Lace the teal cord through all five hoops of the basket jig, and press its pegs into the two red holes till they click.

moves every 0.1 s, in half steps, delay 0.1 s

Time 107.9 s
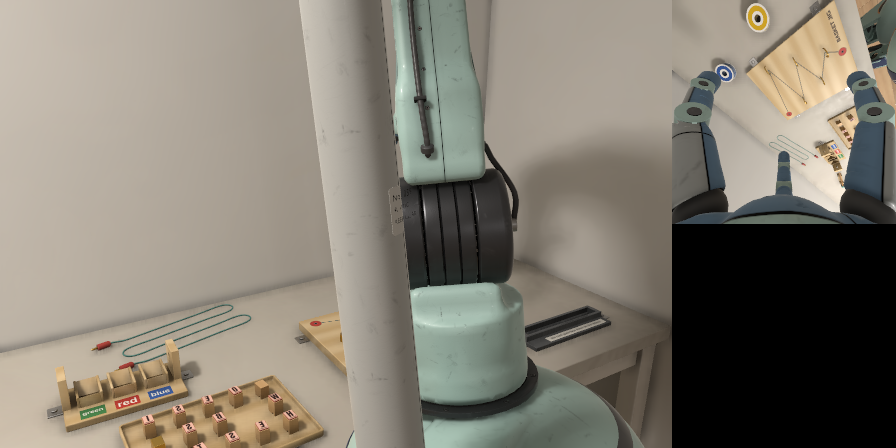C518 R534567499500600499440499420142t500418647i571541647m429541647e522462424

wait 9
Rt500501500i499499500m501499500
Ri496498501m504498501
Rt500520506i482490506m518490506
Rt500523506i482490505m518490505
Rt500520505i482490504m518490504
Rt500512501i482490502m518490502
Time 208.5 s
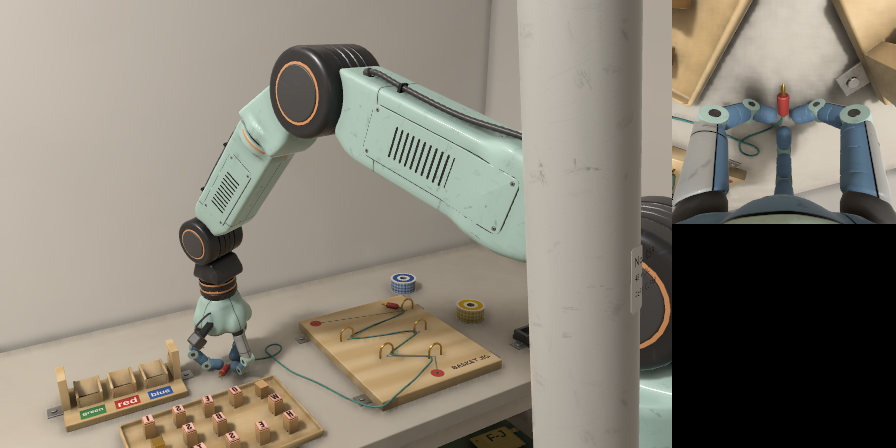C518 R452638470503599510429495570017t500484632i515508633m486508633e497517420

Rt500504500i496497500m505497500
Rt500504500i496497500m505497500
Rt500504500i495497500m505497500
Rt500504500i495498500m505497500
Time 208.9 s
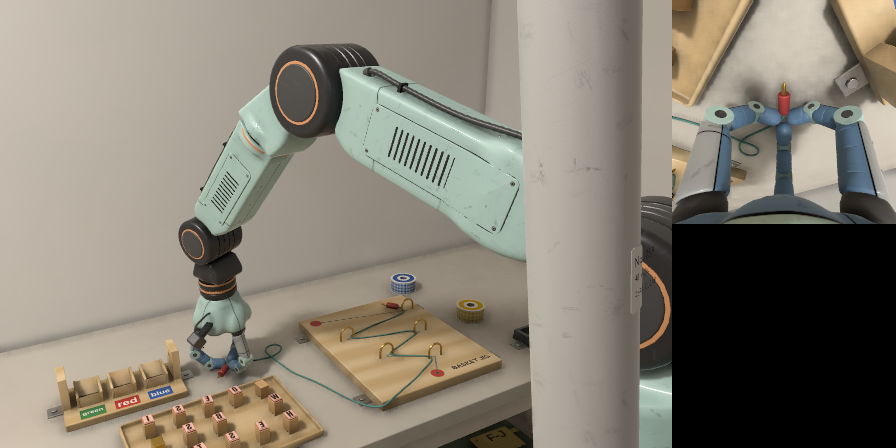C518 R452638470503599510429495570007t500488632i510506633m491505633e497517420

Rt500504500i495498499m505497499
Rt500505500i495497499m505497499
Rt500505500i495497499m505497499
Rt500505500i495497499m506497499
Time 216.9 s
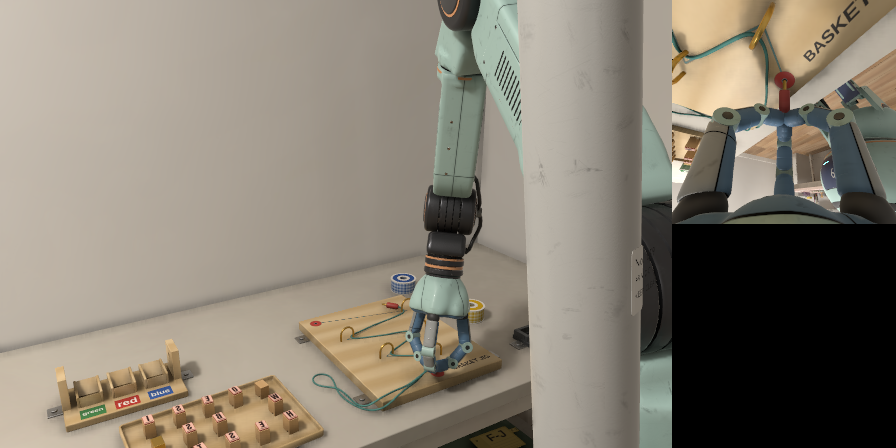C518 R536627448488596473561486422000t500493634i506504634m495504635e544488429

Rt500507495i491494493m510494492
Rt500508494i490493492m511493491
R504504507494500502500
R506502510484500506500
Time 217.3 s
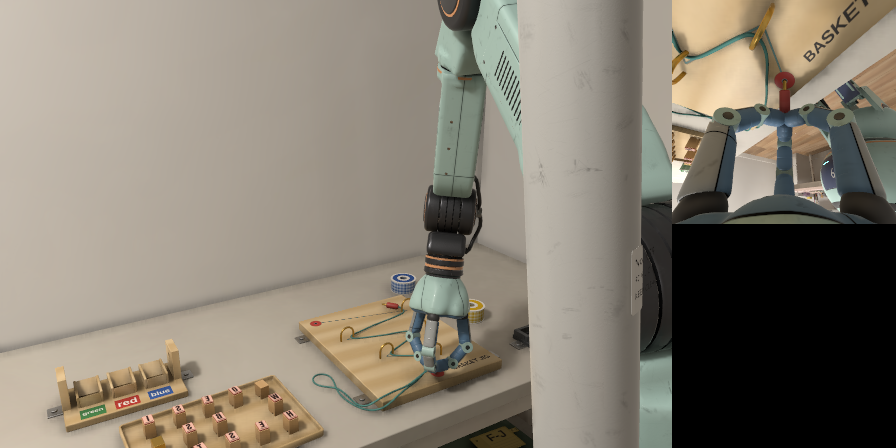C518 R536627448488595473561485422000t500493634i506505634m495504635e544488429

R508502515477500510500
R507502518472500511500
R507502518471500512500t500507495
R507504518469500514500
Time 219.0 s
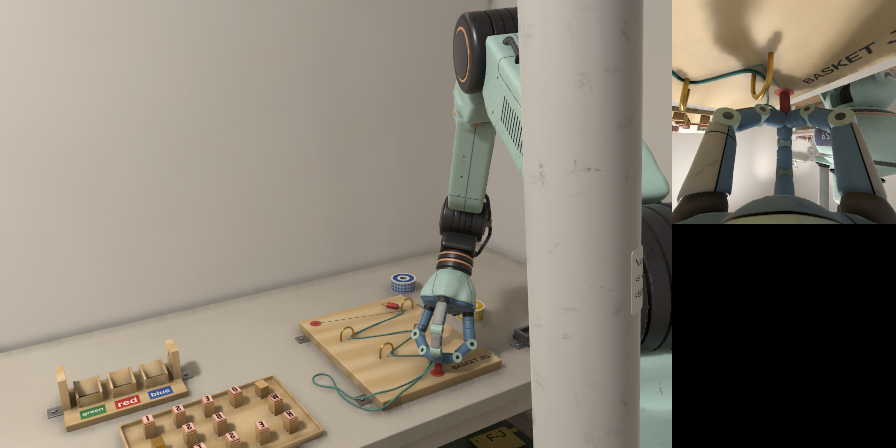C518 R538627453474575439565467432000t500494633i506505633m496503634e552508443

hold
R500496500t500506496i492494494m508495493
Rt500507496i491494494m509495493
Rt500507495i490494493m510494492
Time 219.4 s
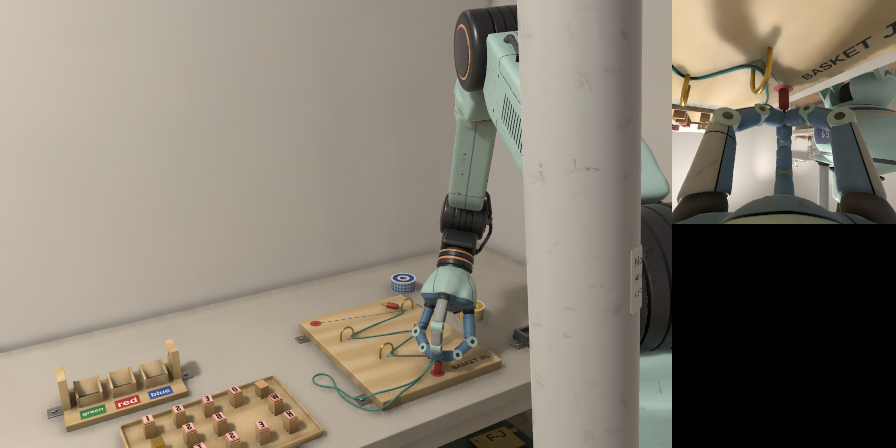C518 R538626454474575439565467432000t500493634i507504634m495503635e552507443

hold
Rt500499499i498498497m502499497
R500498500t500485503i514508503m485509503
Rt500474505i525514505m476514504
Rt500475505i525514506m474515505
R500500500t500483502i517510503
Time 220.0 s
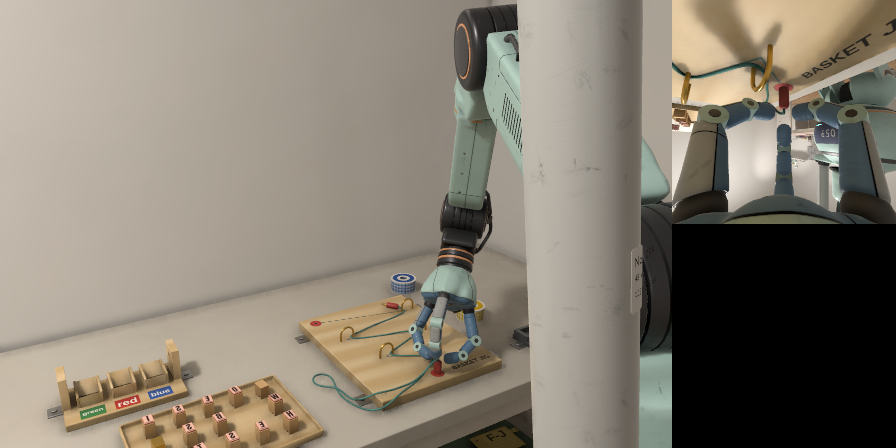C518 R538626454474574439565467432032t500475638i521512638m480511638e552507443

hold
hold
hold
hold
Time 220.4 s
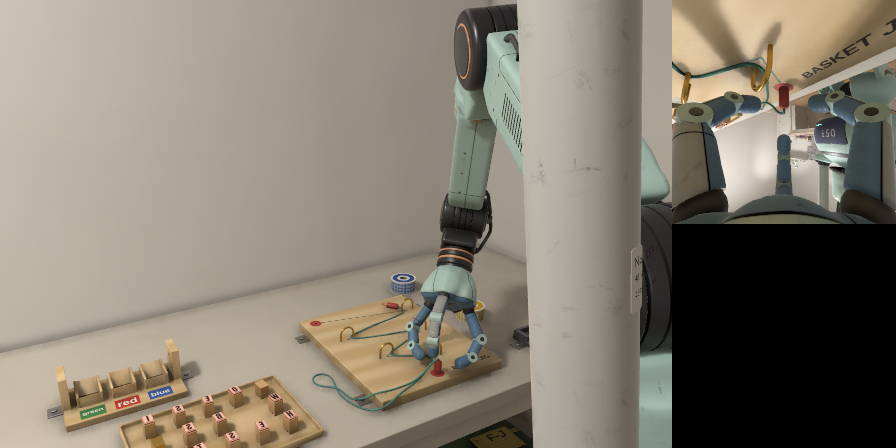C518 R538625454474574439565467432059t500464639i533519640m468519640e552506443

R500498500
Rt500498501
R500496500
R501480502t500499501
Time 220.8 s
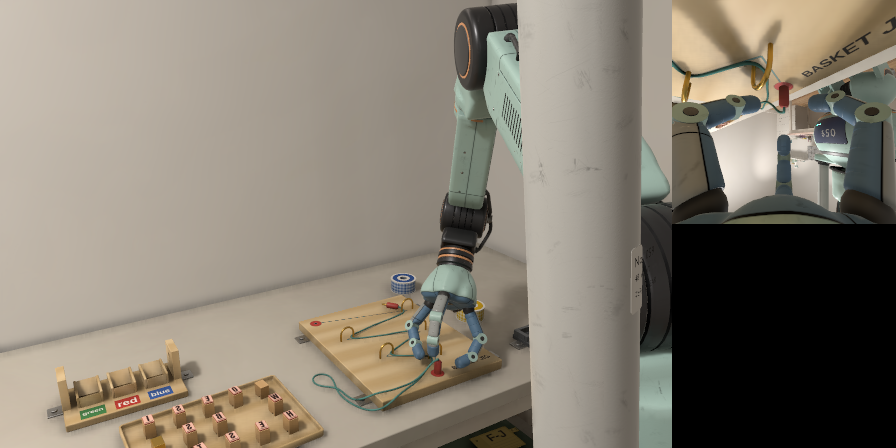C518 R538625454474574439565467432059t500463639i533519640m467519640e552506443

R504462505
R502454506
R502454509501498502500
R500462516505484509500
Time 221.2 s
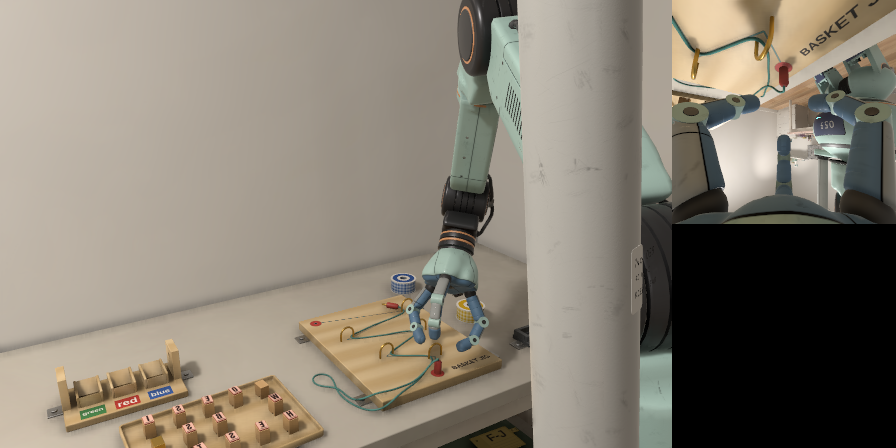C518 R538617455474575439565467432060t500462640i533519640m467519640e552502440

R497474524513468518500
R494486527518454524500
R492494528522448528500
R492496531522444531500
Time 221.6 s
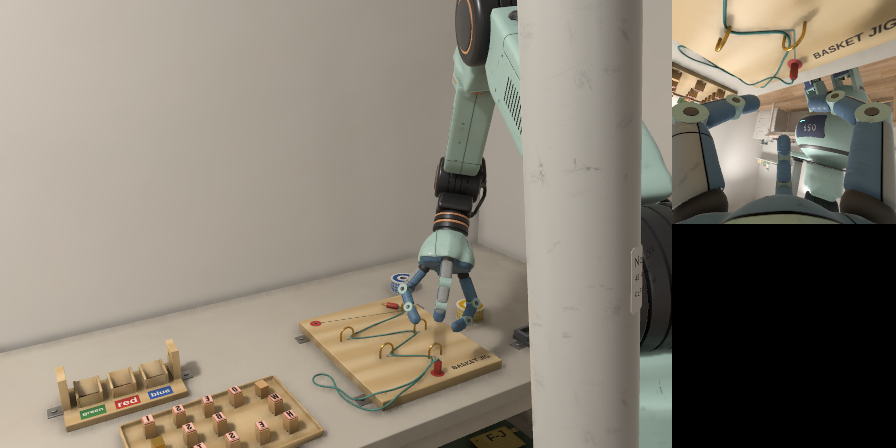C518 R538612460479578441585485450060t500462640i533519640m467519640e551499438

R494498529522444531500
R494498529523444530500
R492496531523446530500
R492498531523444530500
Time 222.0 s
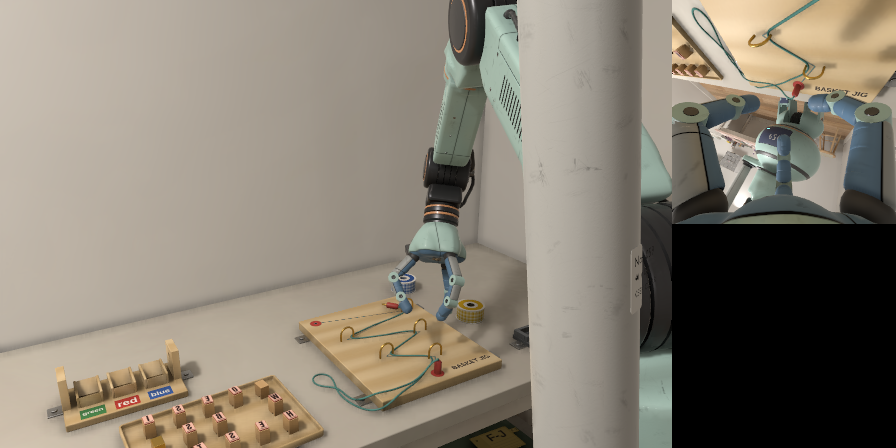C518 R537612467484583447599512489060t500462640i533519640m467519640e549498438

R494498532523444530500
R494498532522444531500
R494498529521444530500
R494498529520440525500
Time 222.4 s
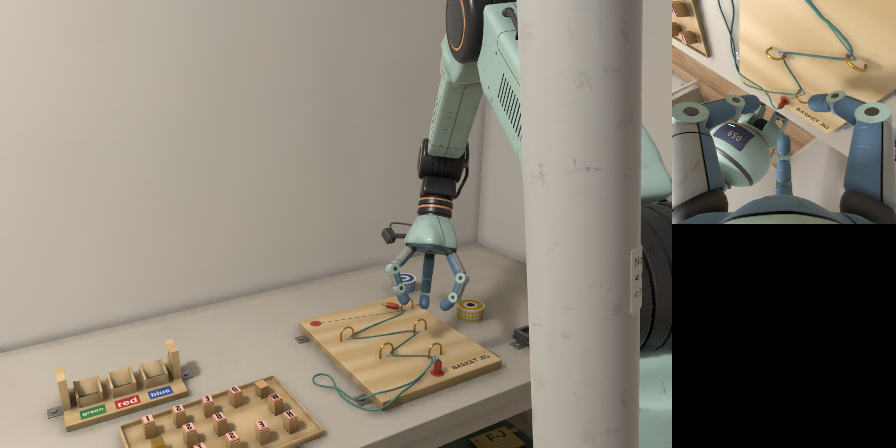C518 R535611474484588455588533533060t500462640i533519640m467519640e548498437

R494496532518436521500
R492498531517438517500
R492498531516438515500
R492498531516438515500
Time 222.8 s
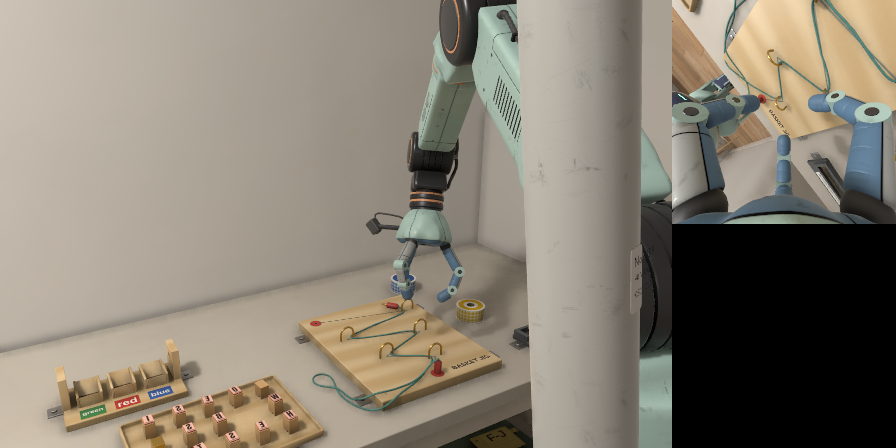C518 R534611481490592461557537573060t500462640i533519640m467519640e547498437

R494498532517436517500
R492498531516436518500
R492496531516436518500
R492498531517436517500
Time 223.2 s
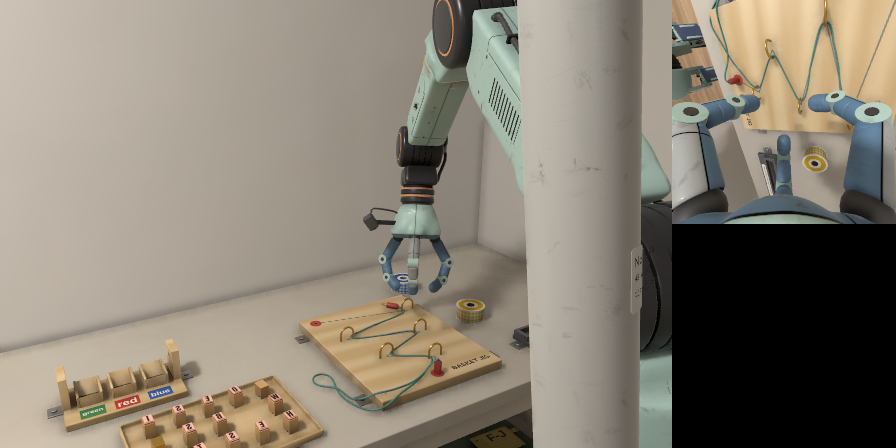C518 R533611487494595468517532593060t500462640i533519640m467519640e545499437

R492498531516436515500
R492498531515436514500
R494498532512434511500
R495498531510434505500
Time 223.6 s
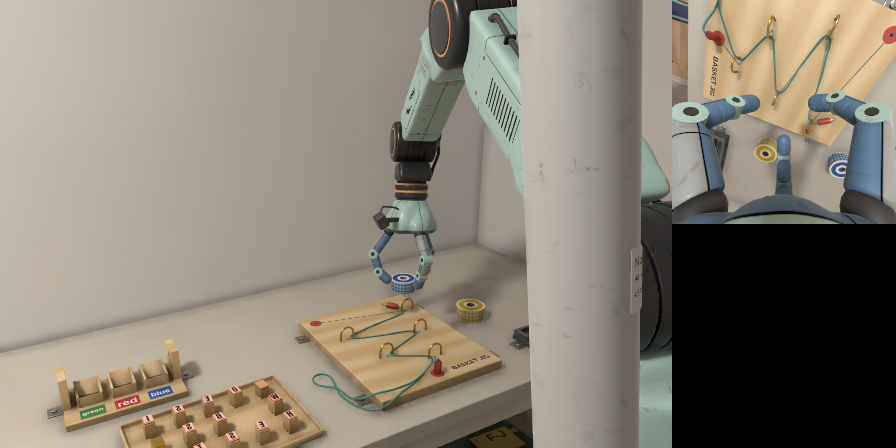C518 R531610495496597478462519590060t500462640i533519640m467519640e543499437

R492498531508434503500
R492498531510432502500
R492498531510432502500
R492498531508434501500
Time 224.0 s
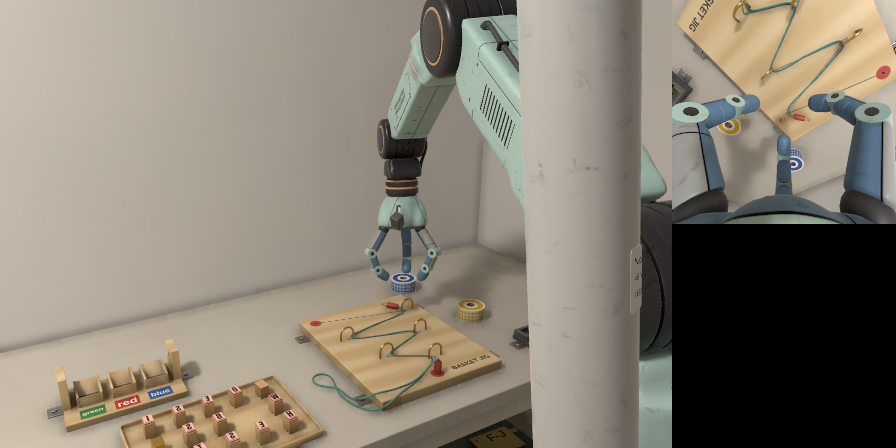C518 R530610502503599485421512560060t500462640i533519640m467519640e541502438

R492498531508434501500
R494498529508432501500
R494498527508434503500
R496500522508434503500
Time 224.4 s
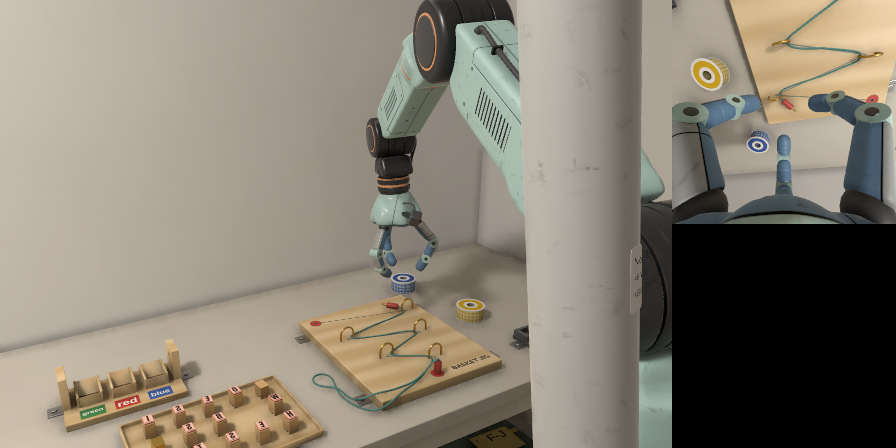C518 R528609509508600493401508515060t500462640i533519640m467519640e539503439

R496506520508436501500
R496528520506456500500
R496548520503480500500
R498554513
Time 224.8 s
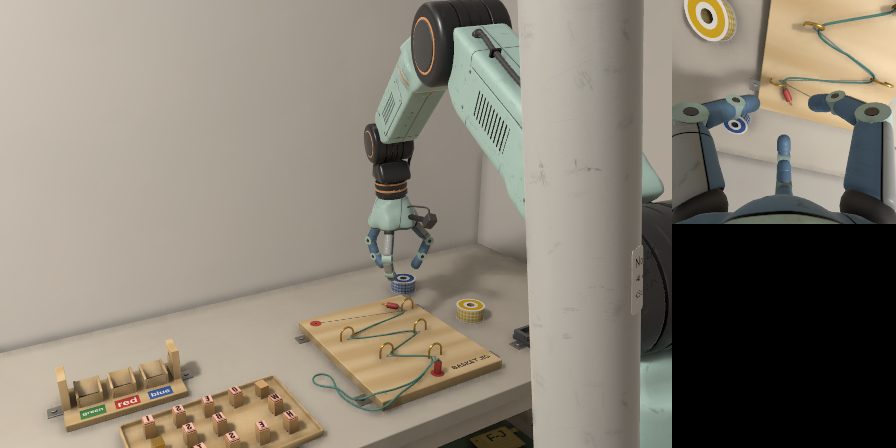C518 R527613513507600501403507477060t500462640i533519640m467519640e539505439

R500548503
R500526500
R500508500
hold
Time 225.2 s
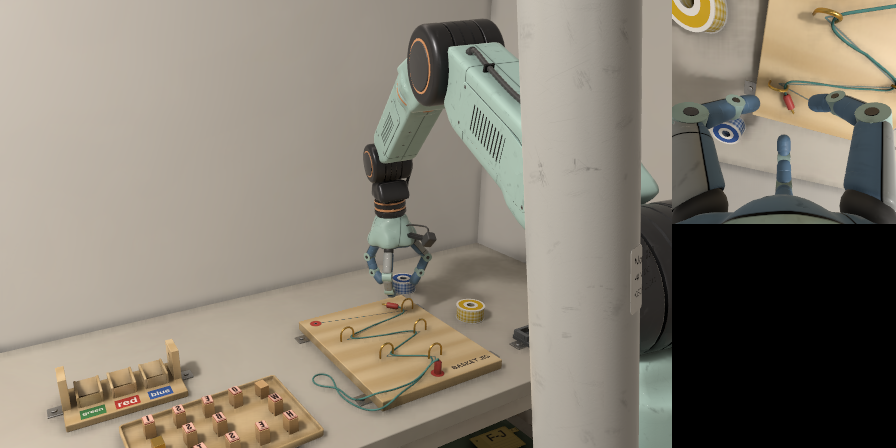C518 R527621514507600501403507476060t500462640i533519640m467519640e538511442

hold
Rt500499506i493496503m507496503
Rt500504507
Rt500504507i493496503m507496503
Rt500506506i493496503m507496503
Rt500510503i494496502m506497502
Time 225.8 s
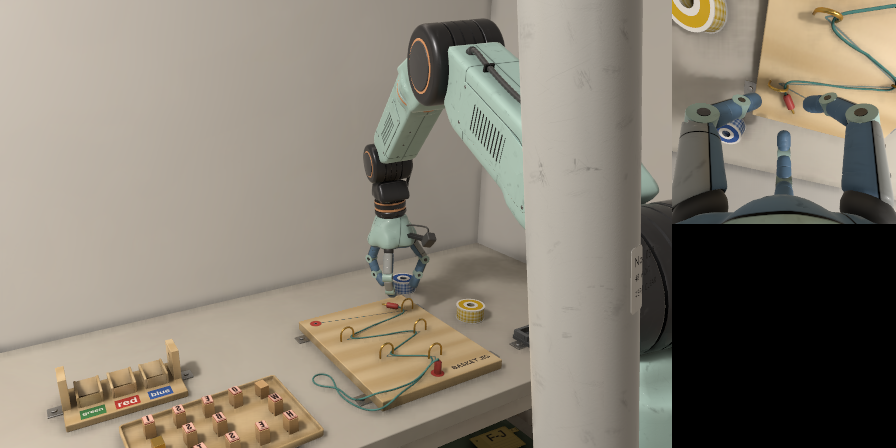C518 R527621514507600501403507476050t500464646i527516643m473515643e538511442

Rt500513501i496498503m503498503
Rt500517498i499499502
Rt500516497
hold
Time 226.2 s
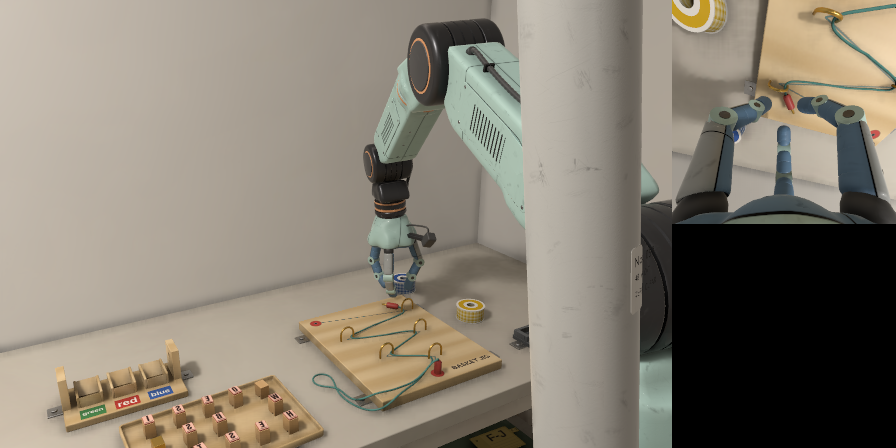C518 R527621514507600501403507476036t500475649i523513645m477513646e538511442

hold
R500512500500498500500
R501524502500496500500
R501528502
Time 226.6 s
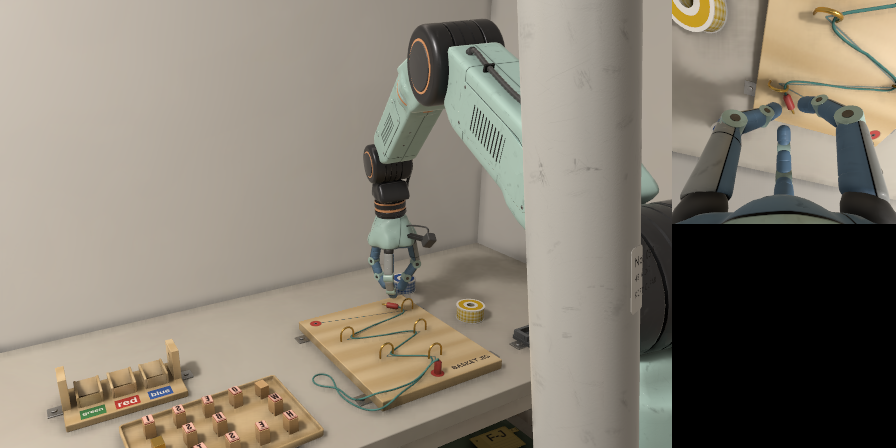C518 R527622514507600502403507475027t500488647i523513646m477513647e538511442

R500524500
R500524500
R500520500
R500512500
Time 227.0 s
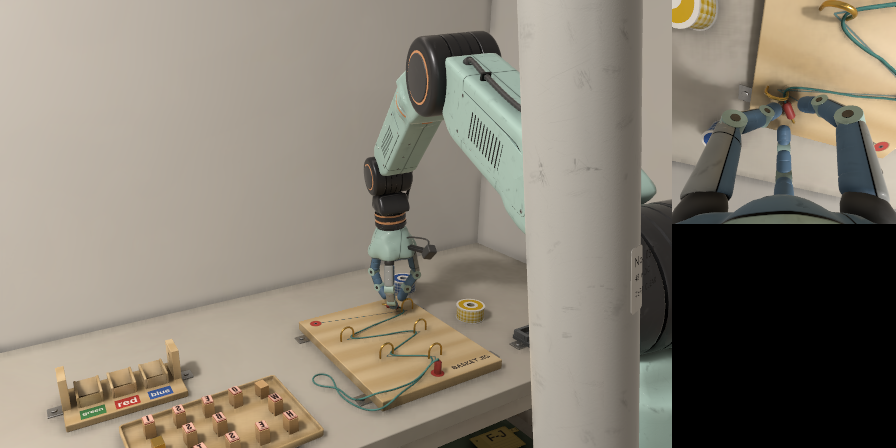C518 R527628515507600501404507474027t500488647i523513646m477513647e538515444

hold
hold
Ri492496501m508495500
Ri493496501m507496501
Ri493496501m507496501
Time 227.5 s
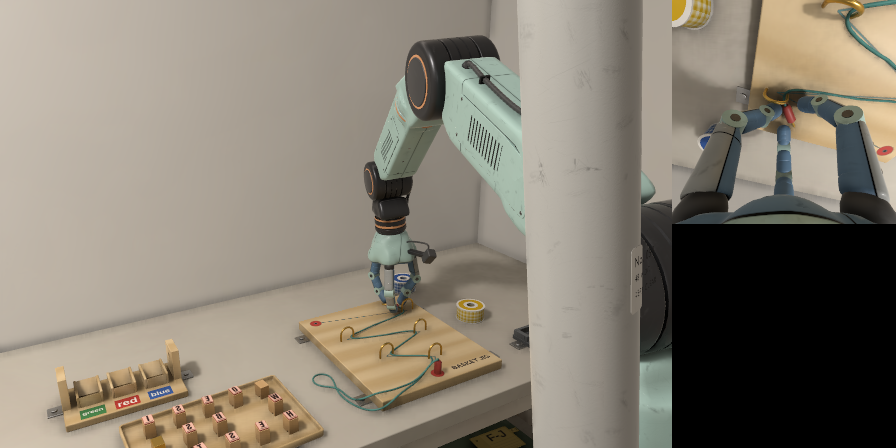C518 R527630515507600502404507474026t500488647i522513647m478512647e538516444

Ri492495500m508496500
Ri491495499m508496499
Ri493496499
Ri495497499m505498499
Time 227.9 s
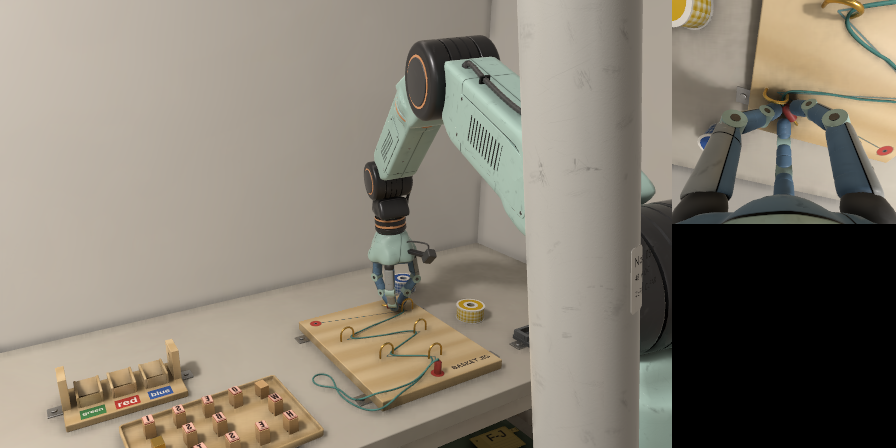C518 R527630515507600502404507474013t500488647i514508648m486508648e538516444

Ri493497498m506497499
Ri491496496m508497498
Ri488495495m510496497
Ri487495494m512497495
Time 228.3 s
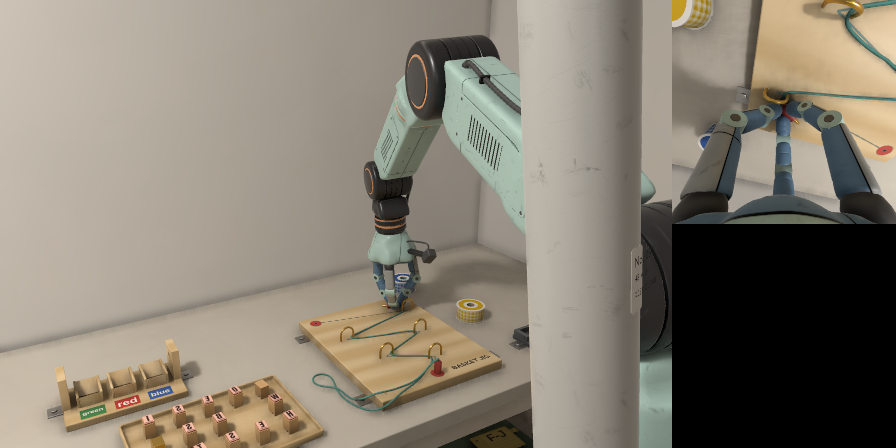C518 R527629515507600502404507474007t500488647i510505648m490505648e538516444

Ri488496493m512499494
Rt500499500i488498493m511502494
hold
hold
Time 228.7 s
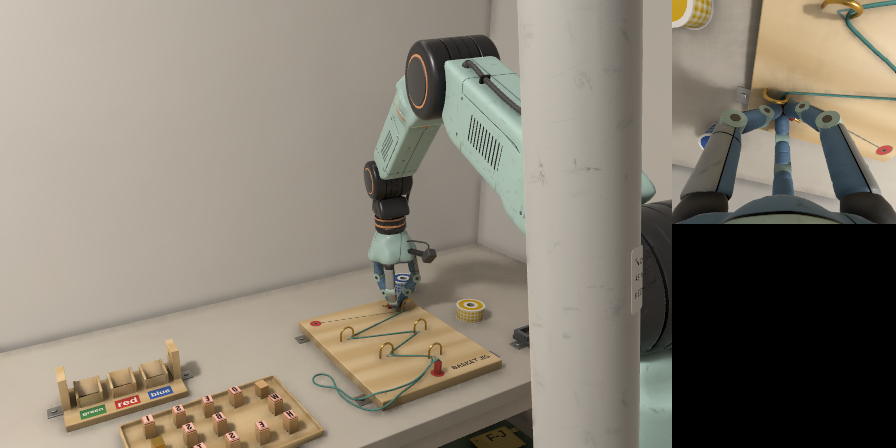C518 R527629515507600502404507474005t500488647i509504647m490503647e538516444

hold
hold
hold
hold
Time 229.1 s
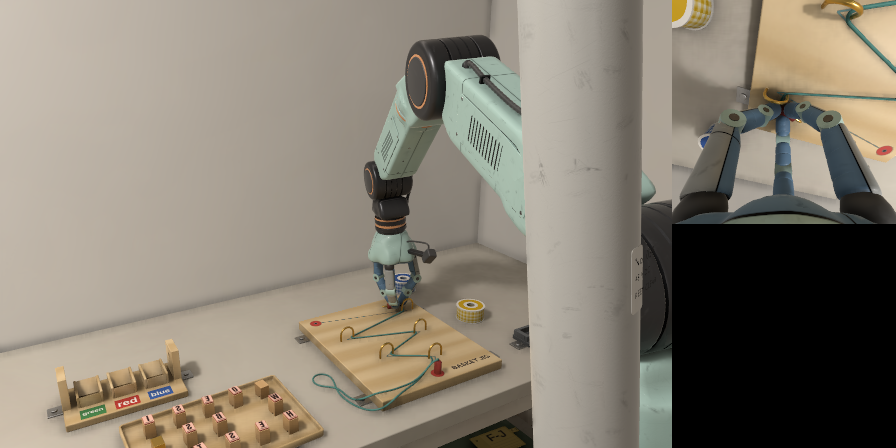C518 R527629515507600502404507474006t500487647i509504646m490504647e538516444

hold
R489502496500496500500
R479502492500492500500
R475500490500492500500
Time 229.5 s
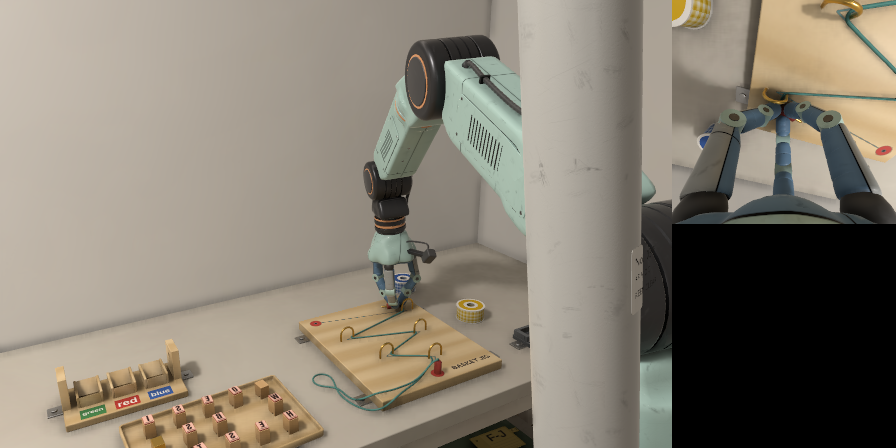C518 R526629514507600502404507473006t500487647i509504646m490504647e537516444

R474500488500494500500
R468500488500496500500
R463500488500496500500
R457500484
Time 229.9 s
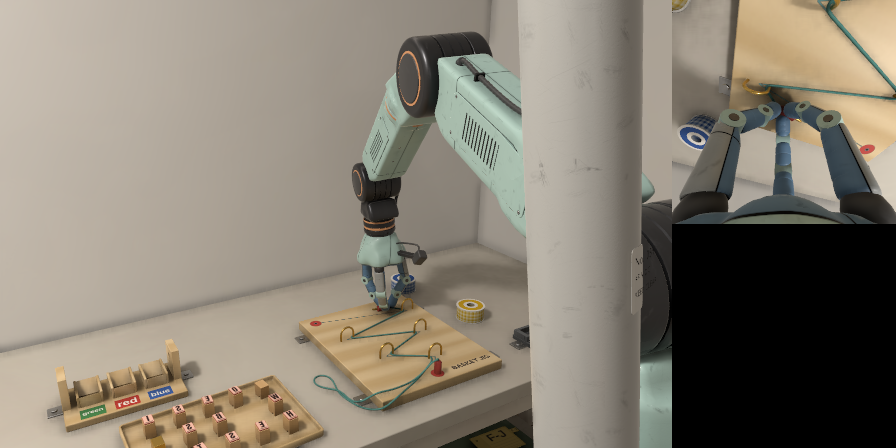C518 R521629512507600502405507469006t500487647i509503646m490504647e534515443

R457500484
R457502484
R457502484
R459500483
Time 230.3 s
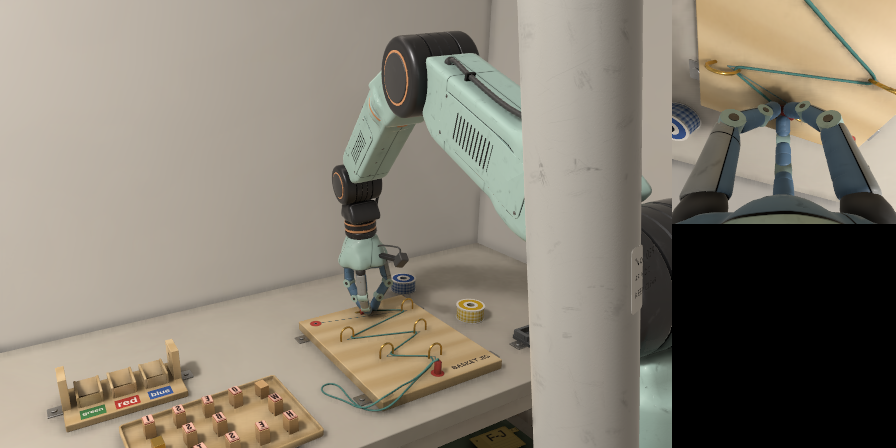C518 R512629508507600502406508467006t500487647i509503646m490504647e529514441

R464500486t500502500i499503501m503501500
R479500492t500504500i499504501m504501500
Rt500505499i499506501m505502499
R500502500i498505500m506502498
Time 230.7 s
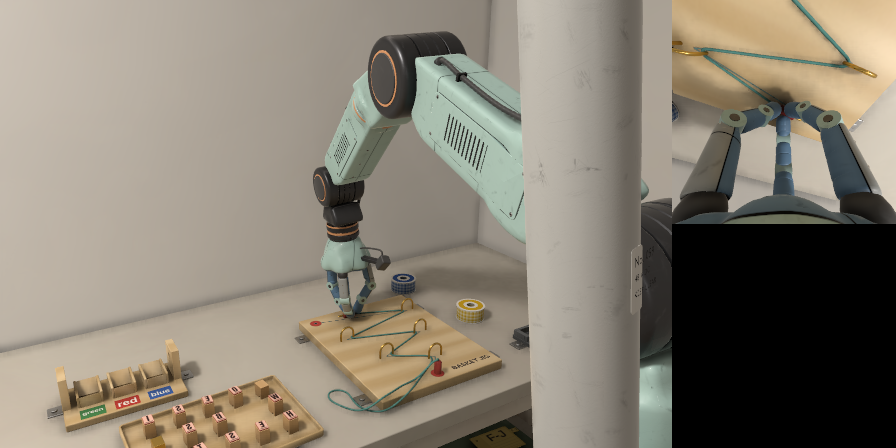C518 R505629506508600502406508467006t500488647i509505647m490505647e526514439

Ri496503499m506501497
Rt500499499i494500497m505499496
hold
hold
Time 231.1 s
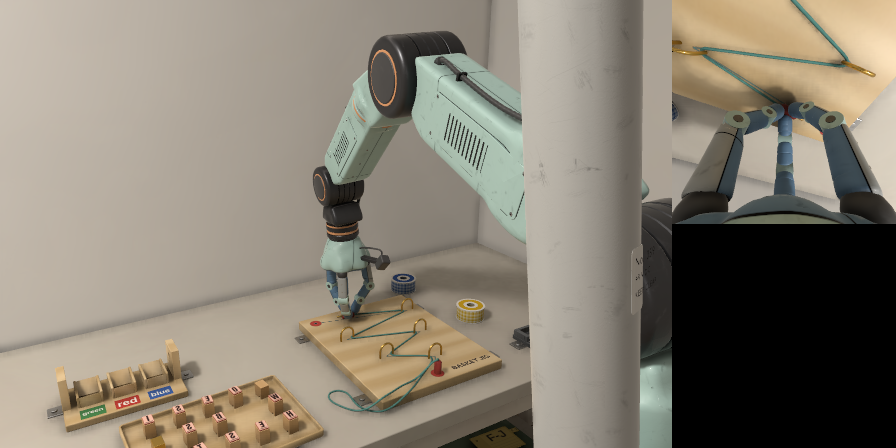C518 R504629505507600502406508467006t500491646i510508648m492506647e526514439

Rt500497502i498496499m501499501
Rt500496503i497493499m501498501
Rt500495503i496491498m502497501
Ri495492497m503497500
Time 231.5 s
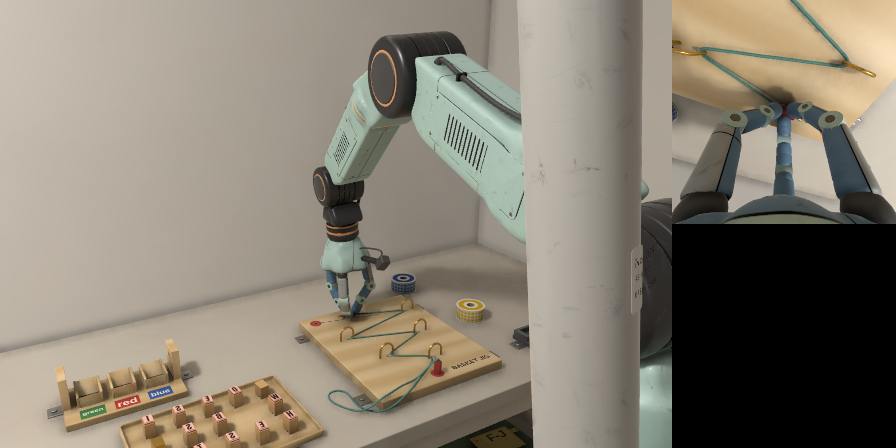C518 R504629505507600502406507467007t500488647i510505647m490505647e526514439

Rt500480498i485494480m516492479
Rt500477497
R501500502t500481497
Rt500492499
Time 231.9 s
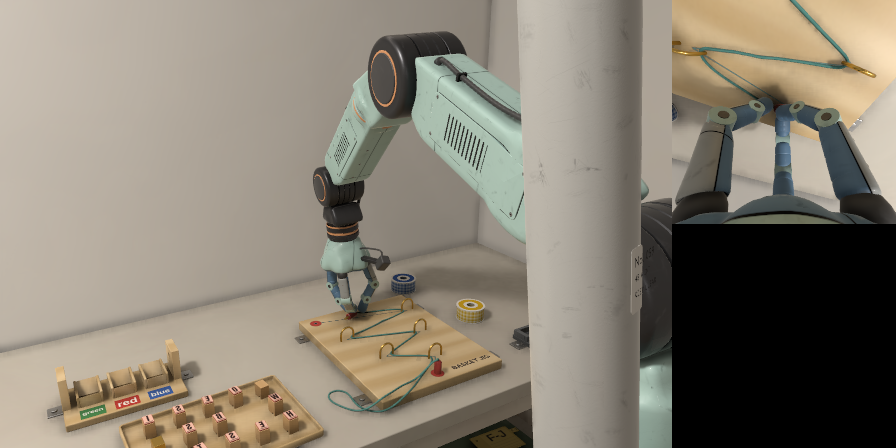C518 R505629505507600502406507467011t500472647i503495636m495501639e526514439

R500498500t500500499i493504497m509493490
R500498500t500499495i519519506m484507498
R500494500501504502500t500503490m484507498
R501486502501512502500t500496498i520517507
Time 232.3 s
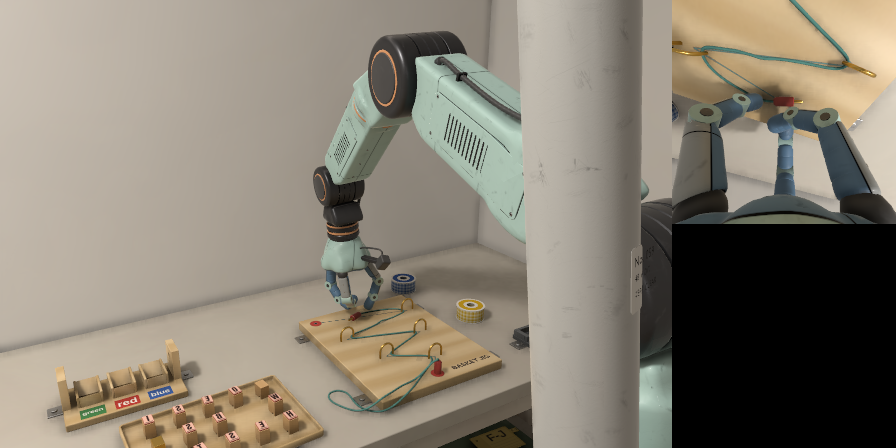C518 R505629506507600502406507467016t500465645i497493626m497504634e526514439

R503486500503528500500t500499498
R503492500503550500500t500513494
R504500502504562502500
R505502503506568500500
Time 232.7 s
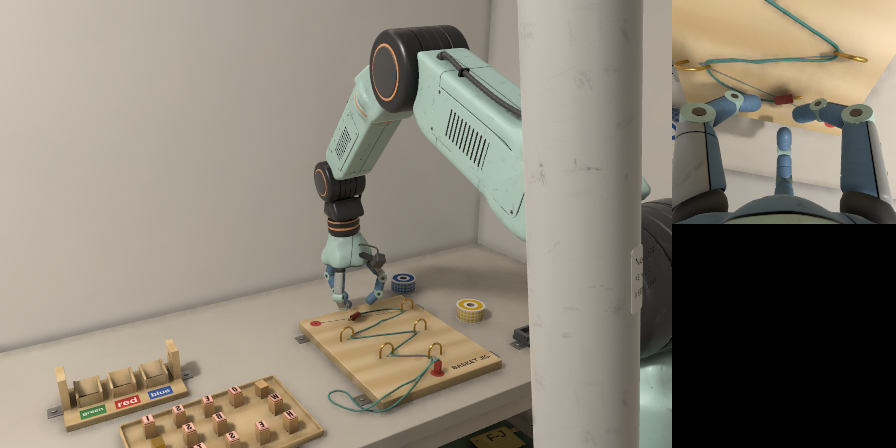C518 R505627506507600502401507489033t500466639i517510633m483510633e526512439

R504502502506570500500t500506497i498499499m502499499
R504502502505568503500t500503499i501500500m499500500
R504504502505570503500i501500500m499500500
R504504502506570500500i501500500m499500500
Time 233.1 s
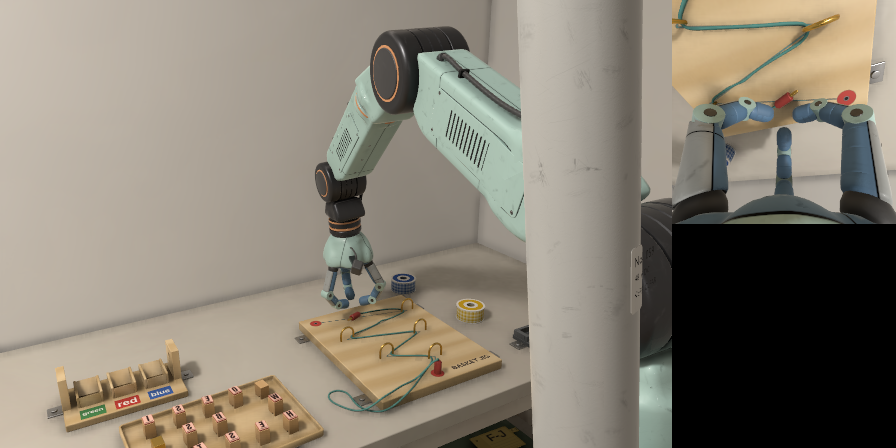C518 R506627506508600502408506540023t500479633i517510632m484510632e526513439

R504504502506570500500
R504502502507570502500
R506502500507570502500
R504502502507570502500
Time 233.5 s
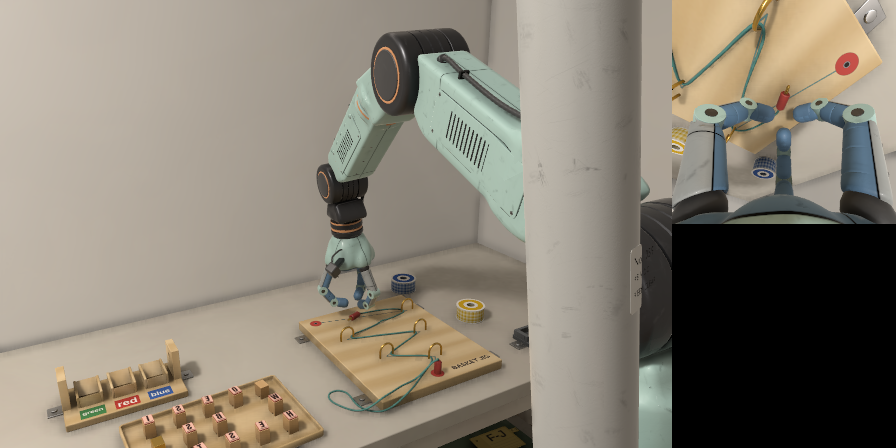C518 R507628506509600503441503581024t500480633i518510632m483510632e527513439

R504504502507570502500
R504504502507570502500
R506502500507564502500
R504502502506554500500
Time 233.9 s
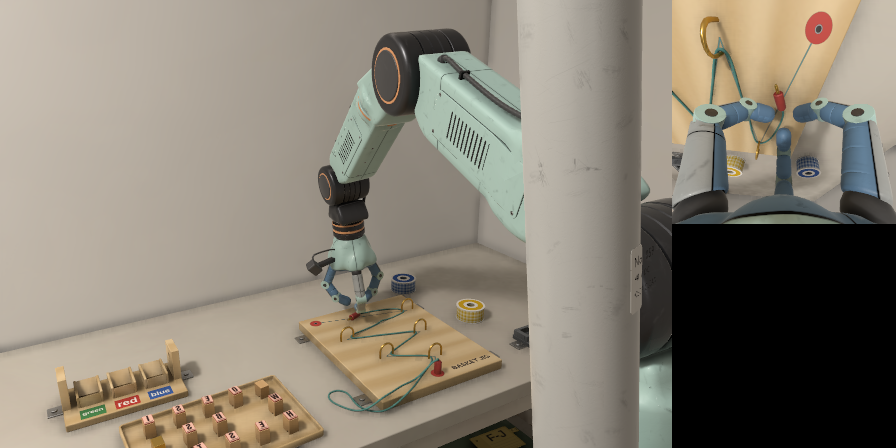C518 R508629507509600503490498600024t500480633i518510632m483510632e527513440

R504502502503536500500
R501502502501516502500
hold
R500500500500500500500
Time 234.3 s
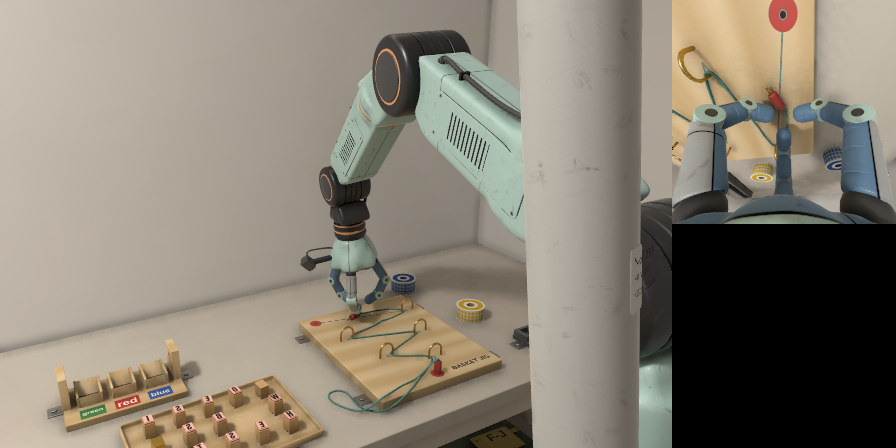C518 R509629507510599503519495598024t500480633i518510632m483510632e527514440

hold
hold
hold
hold
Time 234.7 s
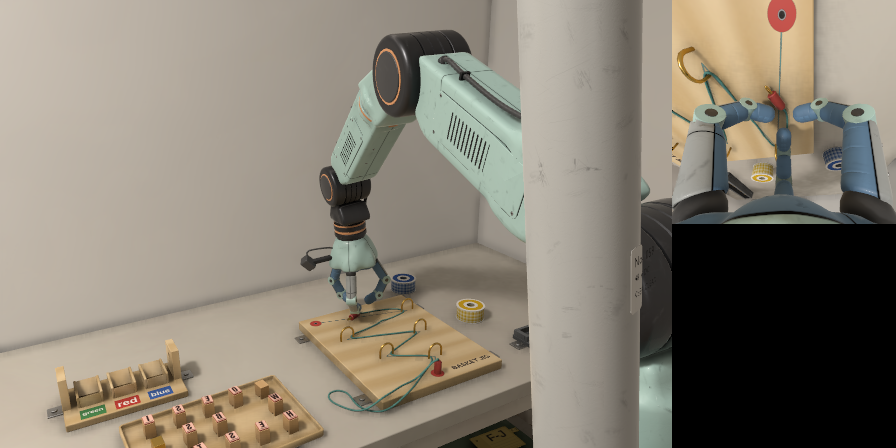C518 R509629507510599503519495598024t500480633i518510632m483510632e527514440

hold
hold
hold
R500500500500490500500
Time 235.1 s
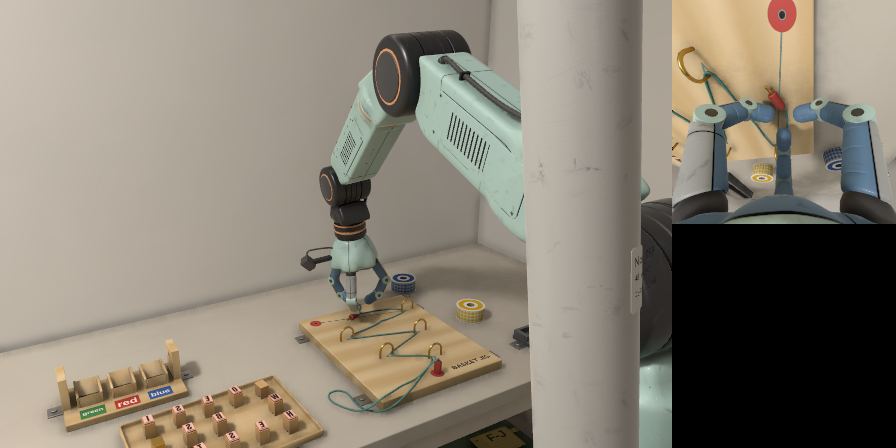C518 R509629507510599503519495598024t500480633i518510632m483510632e527514440

R501500502500478500500
R503502503500468500500
R504502505500460500500
R504502505500456500500
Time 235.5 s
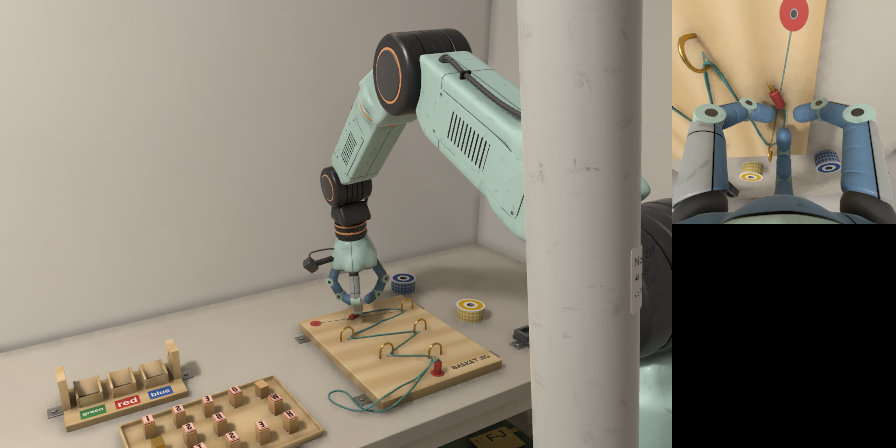C518 R509629507509599504507495600024t500480633i518510632m483510632e527513440

R503500503500454500500
R503500503500460500500
R503500503500468500500
R501502502500484500500
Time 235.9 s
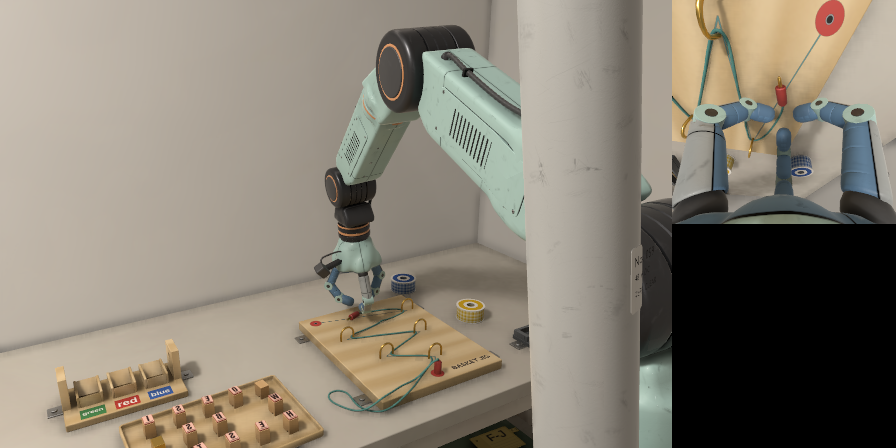C518 R510629508507600507471495596024t500480633i518510632m483510632e528512440

hold
hold
hold
R501502502
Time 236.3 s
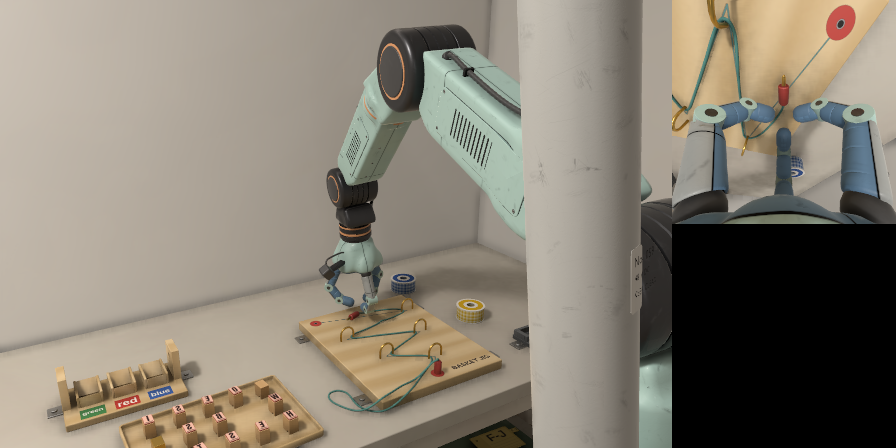C518 R510630509506600508464495593024t500480633i518510632m483510632e528512440

R501506502
R498510501
R498510501
R498510501
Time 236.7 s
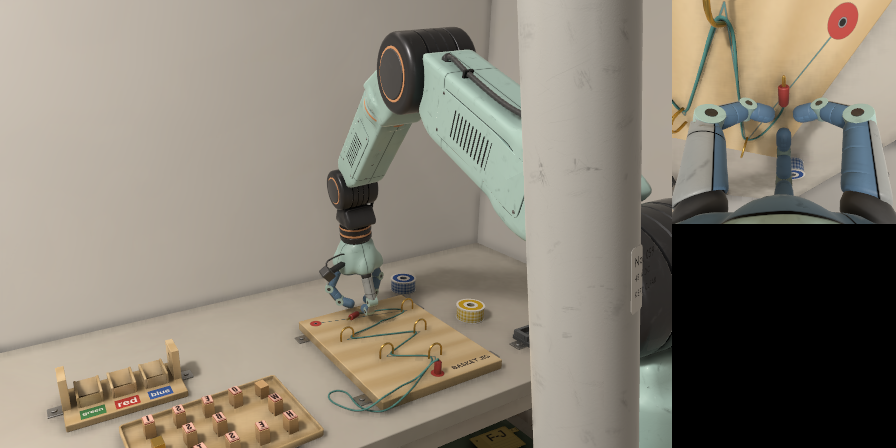C518 R510631509506600508465495593024t500480633i518510632m483510632e528513440

R500512500
R500512500
R500510500
R500508500
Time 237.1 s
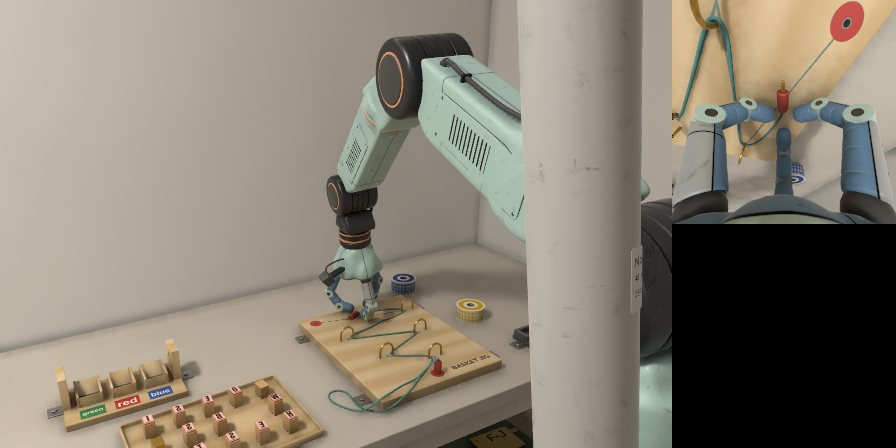C518 R510633509506600508465495593024t500480633i518510632m483510632e528515441

R500506500
R500506500
R500500500
Ri500501501
